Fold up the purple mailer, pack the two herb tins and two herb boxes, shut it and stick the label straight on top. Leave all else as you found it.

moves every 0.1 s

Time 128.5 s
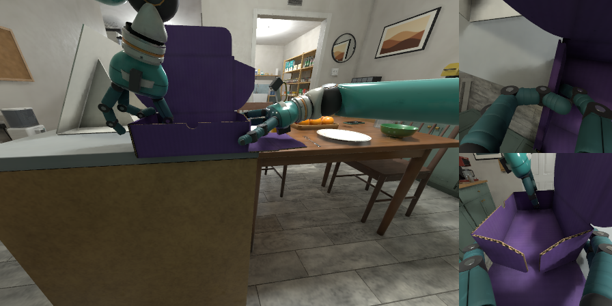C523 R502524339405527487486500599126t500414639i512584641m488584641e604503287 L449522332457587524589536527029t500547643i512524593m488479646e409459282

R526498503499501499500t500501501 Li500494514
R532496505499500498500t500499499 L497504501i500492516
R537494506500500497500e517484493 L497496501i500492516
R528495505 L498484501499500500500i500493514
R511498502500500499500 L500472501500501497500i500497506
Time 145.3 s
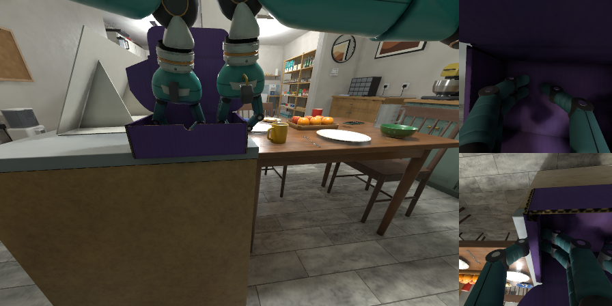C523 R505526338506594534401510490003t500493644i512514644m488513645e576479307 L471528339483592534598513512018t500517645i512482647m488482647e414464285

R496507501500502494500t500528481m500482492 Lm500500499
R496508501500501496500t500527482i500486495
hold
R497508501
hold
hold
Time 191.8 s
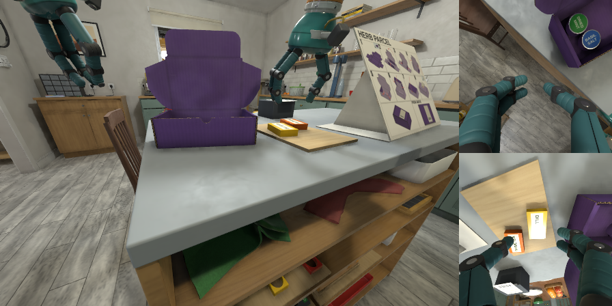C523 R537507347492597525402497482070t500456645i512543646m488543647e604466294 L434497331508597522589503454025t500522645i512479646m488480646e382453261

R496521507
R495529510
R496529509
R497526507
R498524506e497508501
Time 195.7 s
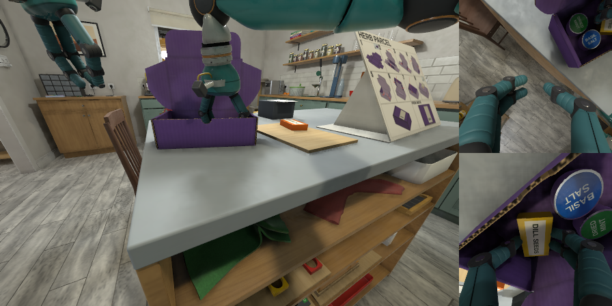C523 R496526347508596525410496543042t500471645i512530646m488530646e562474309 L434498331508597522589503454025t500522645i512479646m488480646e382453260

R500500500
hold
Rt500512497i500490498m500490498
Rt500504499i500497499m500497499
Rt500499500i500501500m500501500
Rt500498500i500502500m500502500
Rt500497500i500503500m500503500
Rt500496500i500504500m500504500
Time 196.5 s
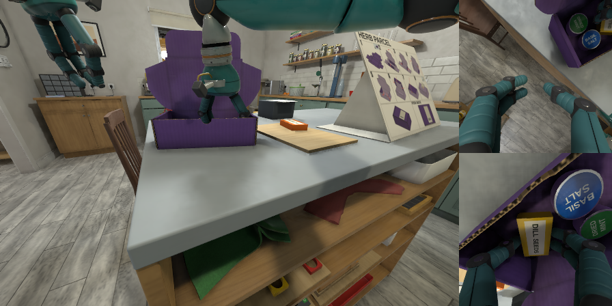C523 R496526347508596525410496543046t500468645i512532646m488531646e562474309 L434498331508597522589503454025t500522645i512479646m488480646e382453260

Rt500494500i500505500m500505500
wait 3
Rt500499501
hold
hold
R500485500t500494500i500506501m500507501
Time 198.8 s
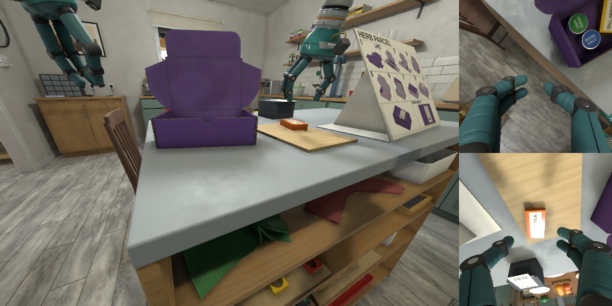C523 R551506364492596525401496485070t500456646i512543647m488543647e604464294 L434497331508597522589503454025t500522645i512479646m488480646e382453261

hold
R500503501
R499514504
R498527508500501500500
R498531509
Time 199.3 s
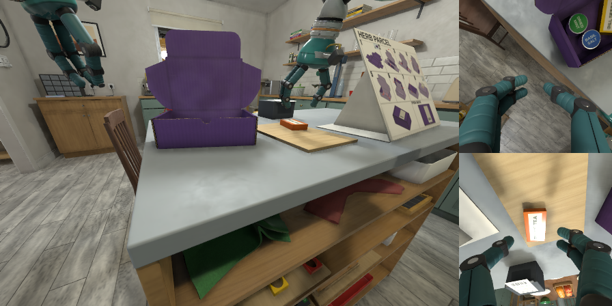C523 R550513366493597525401497485070t500456646i512543647m488543647e603466296 L434497331508597522589503454025t500522645i512479646m488480646e382453261

R498527508
R499524506
R499521505
R499513503
hold
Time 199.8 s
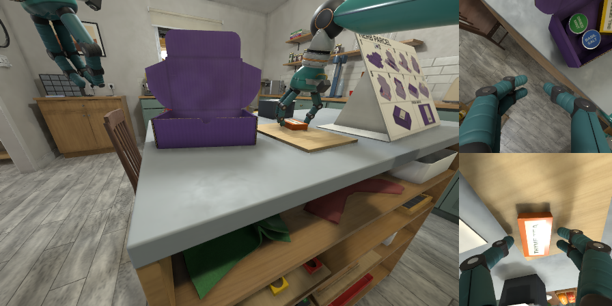C523 R549525369493597525401497485070t500456646i512543647m488543647e601472297 L434497331508597522589503454025t500522645i512479646m488480646e382453261

hold
hold
Rt500508500i500492500m500492500
Rt500512500i500488500m500488500
Rt500512500i500488500
Rt500512500i500488500m500488500
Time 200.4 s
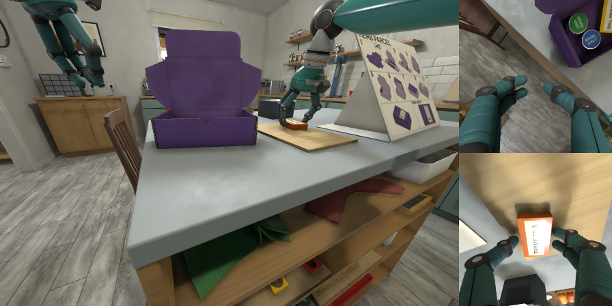C523 R549525369493597525401497485054t500464646i512535647m488535647e601472297 L434497331508597522589503454025t500522645i512479646m488480646e382453261

Rt500503499i500498499m500497499
Rt500507498i500494498m500494498
Rt500513496i500490497m500490497
Rt500517495i500487497m500487497
hold
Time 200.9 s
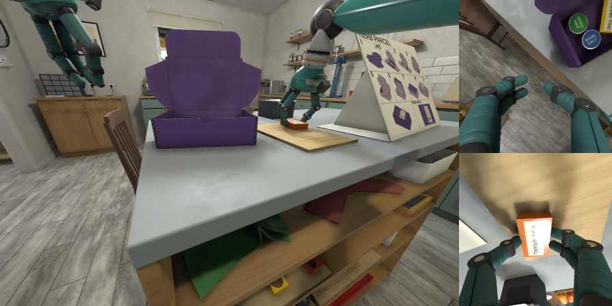C523 R549525369493597525401497485043t500470645i512530646m488529646e601472297 L434497331508597522589503454025t500522645i512479646m488480646e382453261

Rt500516496i500487498
hold
hold
R500481497i500487497
R498463493500501500500
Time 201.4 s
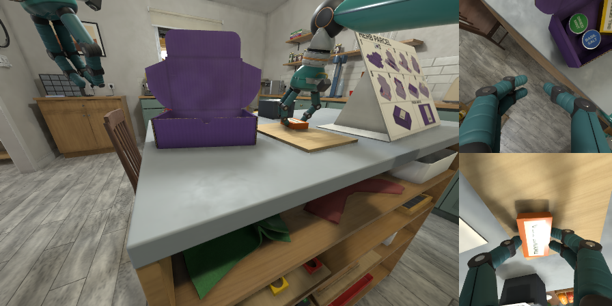C523 R549522369493597525401497486042t500470645i512529647m488529646e601471297 L434498331508597522589503454025t500522645i512479646m488480646e382453261

R484463483500506500500
R469474473500510500500e494486503
R459482467500513500500e487489507
R455488466499515500500e479493511
R449490470499516500500
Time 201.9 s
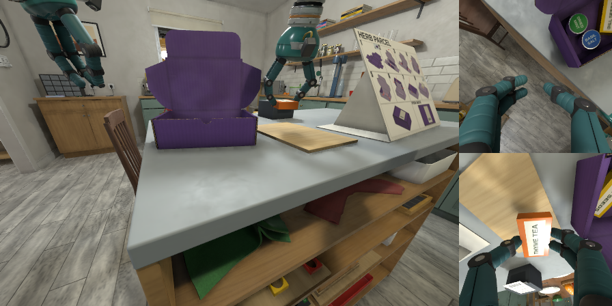C523 R533508354498596526400497505042t500470645i512529647m488529646e596464299 L434498331508597522589503454025t500522645i512479646m488480646e382453261

R446490477500517500500
R443490486500518501500
R443491494499518501500
R447500497499516500500
R457512499500513500500
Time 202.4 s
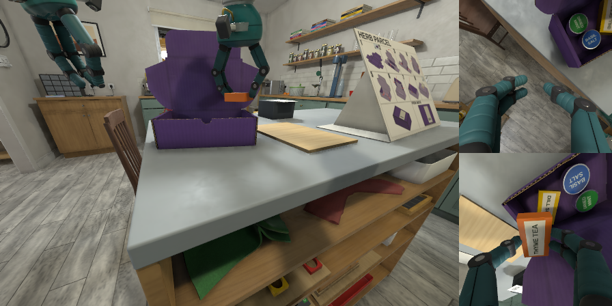C523 R503504347507597525407497537042t500470645i512529647m488529646e568463308 L434498331508597522589503454025t500522645i512479646m488480646e382453261

R475526500501507500500e475509503
R492535500501502500500
R500535500
R500528500
R500516499
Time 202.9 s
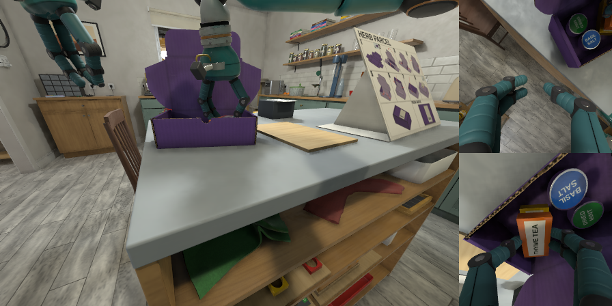C523 R496520347509597525410497543042t500470645i512529647m488529646e562470309 L434497331508597522589503454025t500522645i512479646m488480646e382453261

hold
hold
hold
Rt500512497i500490497m500491498
Rt500504499i500497499m500497499
R500500500t500499500i500501500m500501500
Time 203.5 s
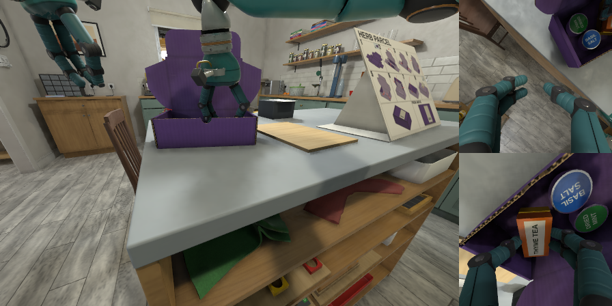C523 R496521347508596525410497543043t500470645i512530646m488530646e562471309 L434497331508597522589503454025t500522645i512479646m488480646e382453261

Rt500498500i500502500m500502500
Rt500497500i500503500m500503500
Rt500496500i500504500m500504500
Rt500494500i500505500m500505500
Rt500496500
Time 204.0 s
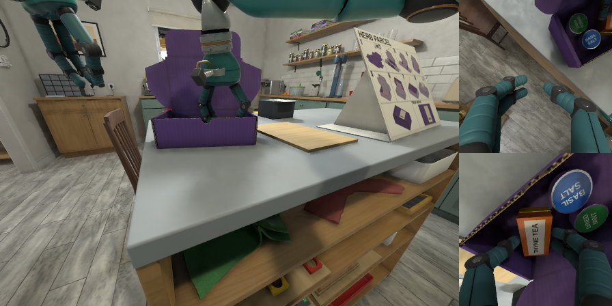C523 R496521347508596525410497543052t500465645i512534647m488534646e562471309 L434497331508597522589503454025t500522645i512479646m488480646e382453261

hold
hold
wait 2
R500487500t500505500i500495500m500495500 L503494504501505501500t500509500i500492500m500491500
R500471500 L505488509501510502500
R501457501500497500500i500495500 L506485510501511502500t500507500
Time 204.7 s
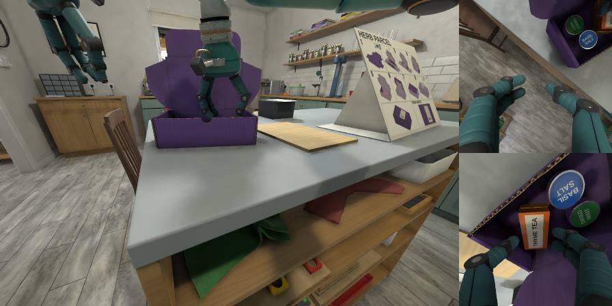C523 R496515347508596525410497543051t500466645i512534647m488533646e562468309 L436495333508597522585505448036t500527645i512474647m488474646e384452262

R504451502500492499500t500501500i500499500m500499500 L507486510502511502500
R508457504500483497500t500508499i500494499m500494499 L506485510502511502500
R512469506500475495500t500503500i500497500m500497500e511479497 L506486510501512502500
R514476507500471494500t500508499i500493499m500493499 L507487511501512502500
R514480506500471494500t500499501i500500501m500500501 L507487510502511502500
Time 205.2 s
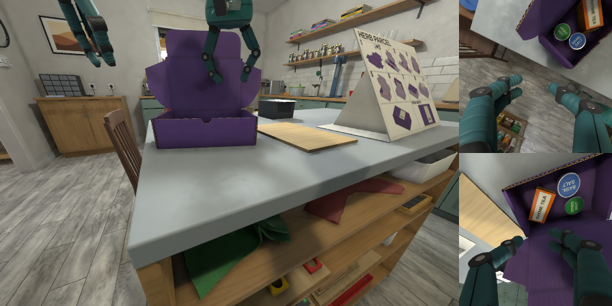C523 R501494349505596528400503508040t500472645i512528646m488528646e566456308 L439487338509597523571509430042t500530645i512471647m488471646e390450267

R513482506500471495500t500498501 L506488510502511502500
R513481506500471495500 L506489510502511502500
R513481506500470494500i500501500m500501500 L506490510502511502500
R513482507500471494500 L506492510502511502500
R514481507500471495500 L506493510502511502500
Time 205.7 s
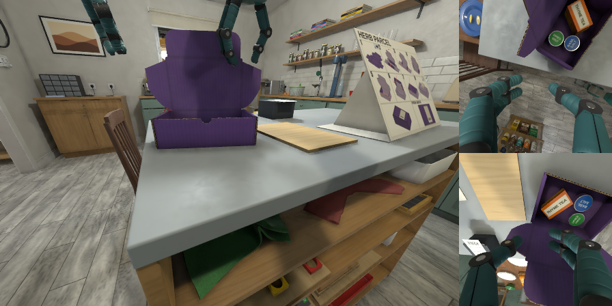C523 R507485352500596529410512458042t500470646i512529647m488529647e573452306 L442481343511597524556514418042t500530645i512471647m488471646e395448271

R514481506500471495500 L507494510501511501500
R513482507501470495500 L507495510501511501500
R513482507501470495500 L506496510502512502500
R513483507500471494500 L506497510502512502500
R512484507500471494500e502489497 L506497510502511502500
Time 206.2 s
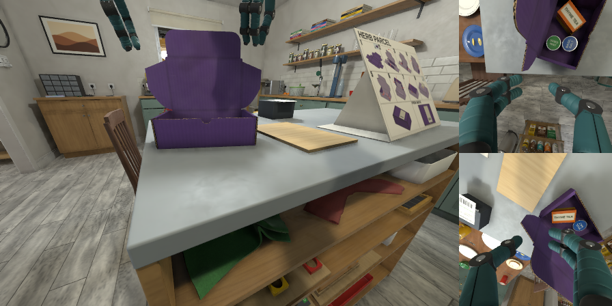C523 R515474357493596527453520414042t500470646i512529647m488529647e577448304 L446478349513596524534518408042t500530645i512471647m488471646e401447275

R510488507500470494500 L506498510502511502500
R508493508501470495500 L506498510502511502500
R501509511500471495500 L507498510501511502500
R495522512500473495500 L506498510501510502500
R495518508501483496500 L504500506501506501500
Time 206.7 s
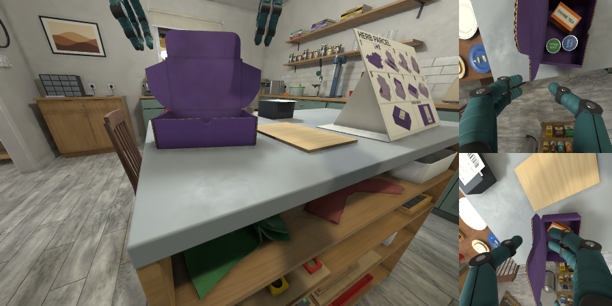C523 R518473361489597522502522402042t500470646i512529647m488529647e576449305 L450477354514596524515522404042t500530645i512471647m488471646e408446279

L501500502501502500500
R499499499 L500499499
R500500499500500500500
hold
R500501501t500505500i500495500m500496500 L500501501t500496500i500504500m500503500
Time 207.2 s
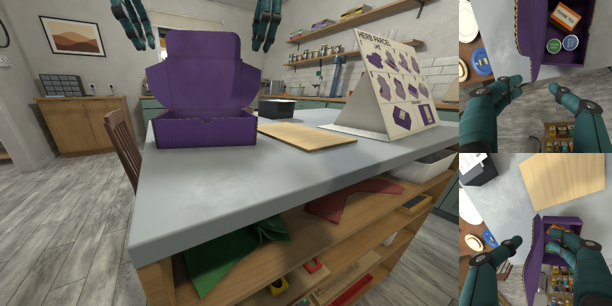C523 R517476362489597521512523403042t500470646i512529647m488529647e576449305 L450477355515596524512523403042t500530645i512471647m488471646e408447279

R499505502m500495500 L500504503i500505500m500504500
R498510504t500505500i500495500m500495500 L501510505t500495500i500505500m500504500
R498519506t500505500i500495500m500495500 L503519507t500496500i500505500m500504500
R497524506t500505500i500495500m500495500 L503524507t500496500i500505500m500504500
R497522505t500505500i500495500m500495500 L503522506t500496500i500505500m500504500
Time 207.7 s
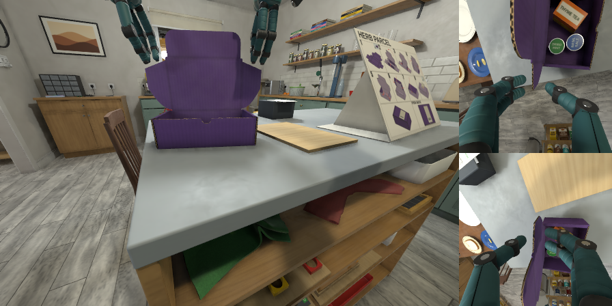C523 R516484364489597521512523403028t500477646i512522647m488522647e575453306 L451485358515596524512522403030t500524645i512478647m488476646e409450280

R498517503t500505500i500495500m500495500 L503517504t500496500i500505500m500504500
R499509502t500505500i500495500m500495500 L502510502t500496500i500505500m500504500
R500504501t500505500i500495500m500495500 L501504501t500496500i500505500m500504500
R500501500t500505500i500495500m500495500 Lt500496500i500505500m500504500
Rt500505500i500495500m500495500 Lt500496500i500505500m500504500
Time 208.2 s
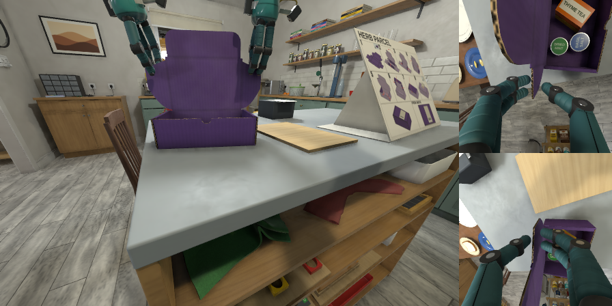C523 R515489365489597521512523403013t500485646i512515647m488515647e575456306 L452489359515596524512523403018t500518645i512485647m488482646e410453281

Rt500505500i500495500m500495500 Lt500496500i500505500m500504500
Rt500505500i500494500m500495500 Lt500496500i500505500m500504500
Rt500505500i500494500m500495500 Lt500496500i500505500m500504500
Rt500505500i500494500m500495500 Lt500496500i500505500m500504500
Rt500500499i500499500m500495500 Lt500496500i500505500m500504500
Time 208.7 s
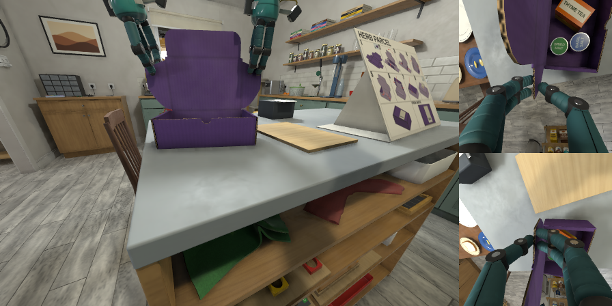C523 R515489365489597521512523403001t500490646i512509647m488509647e575456306 L452489359515596524512523403006t500512645i512491647m488487646e410453281

R500500500499503501500t500507497i500494497m500496498 L500500499500498500500t500496500m500504500
R500500497497514503500t500519489i500485492m500487493 L501500496498487497500t500496500i500500499m500504500
R499500493495526505500t500529482i500478488m500479488e500497500 L502500493496475494500t500501500i500500499m500504500
R498500491494534505500t500530480i500477487m500476486e500496499 L504500491495466493500m500502500
R497499490493538505500i500478488 L506500491494462493500t500489495i500511496m500509496
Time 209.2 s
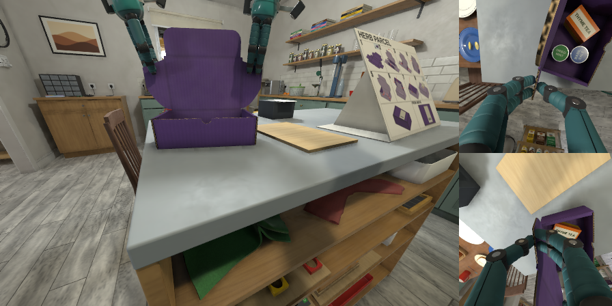C523 R515489363490598519477516404000t500493645i512505646m488508646e575455306 L453489357513596524545516412003t500511646i512492647m488490647e408452280

R495500491492540505500 L507500492493460494500t500476487i500519491m500518491
R493499492493541504500i500480489 L509500493494459495500t500469480i500525486m500525486
R492500490495541504500 L512500492497459496500t500471481i500522488m500526485
R491501487498540504500 L513501490499460496500
R490502487501539504500e500498500 L514501490502461496500t500473482e502492499
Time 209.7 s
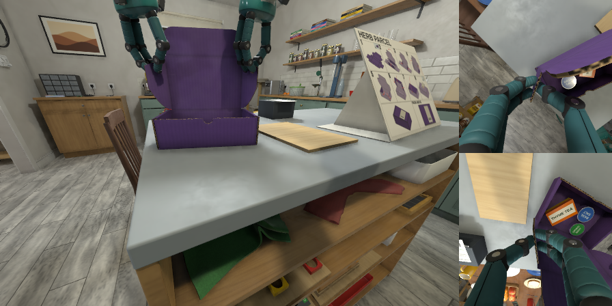C523 R512489357494599514415503447000t500493644i512506646m488507646e573455307 L457490352504597524595503468000t500507644i512496646m488490646e409450280

R490503489504536504500 L513502492504464497500i500523487
R491504488508531505500 L512503491508469497500
R493507486512525506500 L511506489513475498500
R496511482519515506500 L508510484520484499500
R499515479524506504500 L506515480525494501500
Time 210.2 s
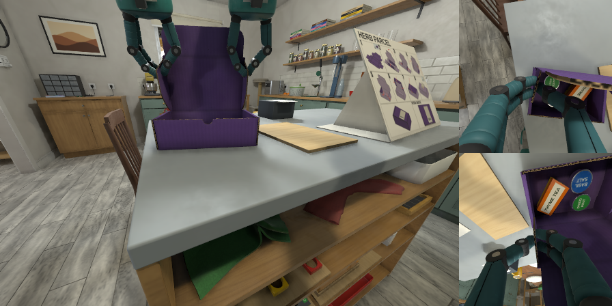C523 R509492350497593536400498497000t500493644i512506646m488507646e579457305 L462493346493590544598498520000t500507644i512496646m488491646e405448277

R501519479526500503500 L504519480527500503500m500523488
R502522481527498503500 L503522482527502504500
R502523483527497502500 L502524484525502504500
R501521486524497501500 L502522486523502504500
R500513491514498501500t500528482i500478488m500476486 L501514492514502503500
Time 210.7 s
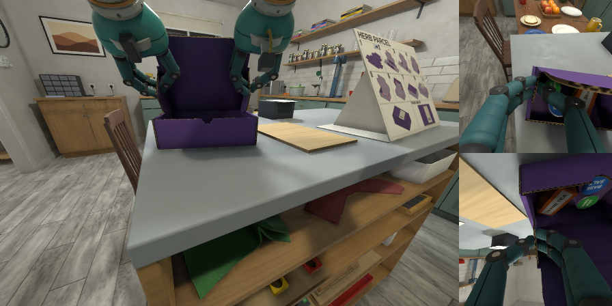C523 R510502341492565576400495494000t500493644i512506646m488507646e589465303 L463502337489558581598495517000t500507644i512495646m488492645e397456274

L501506498
R499500500501500500500
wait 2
Rt500522488i500484492m500481490
Rt500508496i500494497m500493497 Lt500473483i500525486
Rt500499500i500501500m500501500
Rt500498500i500502500m500502500
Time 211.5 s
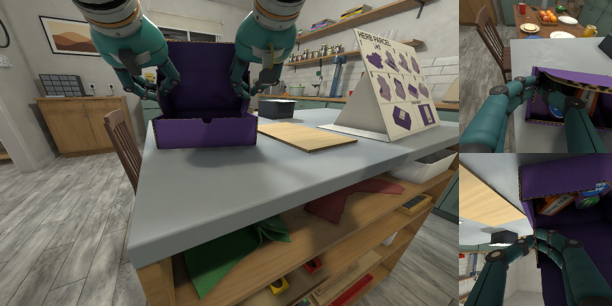C523 R510503340491562578400495493000t500491645i512507646m488508646e590467303 L463503336489554583598495517000t500507644i512495646m488492645e397458275

Rt500497500i500503500m500503500
Rt500497500i500504500m500504500
Rt500488500i500512500m500511500
Rt500487500
Rt500490500i500509501m500508500
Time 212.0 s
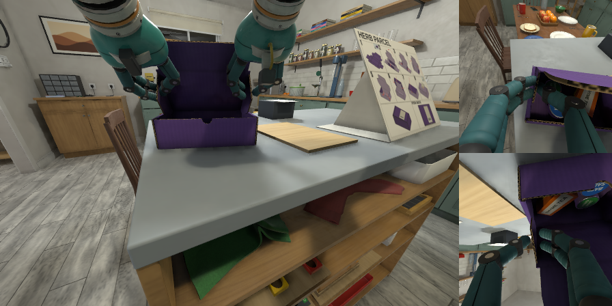C523 R510503340491562578400495493014t500483645i512514646m488515646e589467303 L463503336489554583598495517000t500507644i512495646m488492645e397458275

Rt500497500
Rt500501500
Ri500501500
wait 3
R501497496e500494500
R501493491
